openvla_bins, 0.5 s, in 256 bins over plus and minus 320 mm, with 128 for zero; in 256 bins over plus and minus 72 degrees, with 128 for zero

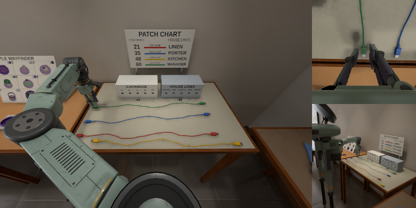R -387 -14 717, 0 71 70, 3 70 -71, 30. Base. Head 0 45. Camera 550, 0 -71 -70

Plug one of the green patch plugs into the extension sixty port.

128 130 131 128 127 127 63 128 128 128 128 128
